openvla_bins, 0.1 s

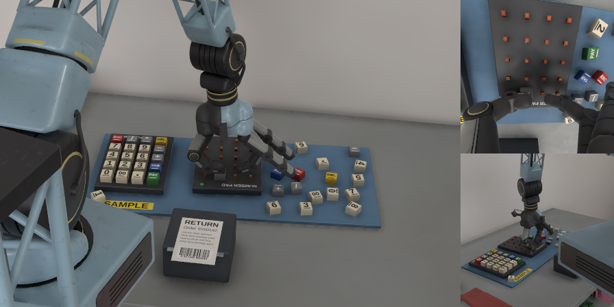R -1 36 1590, 8 81 58, 100 -5 -6, 19, tips 0 -21 153, 30 125 157, 0 22 160, -30 125 157. Camera 998, 3 -81 -58

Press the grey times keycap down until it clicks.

128 123 124 128 128 128 57 128 126 129 128 128 128 128 129 128 128 128 128
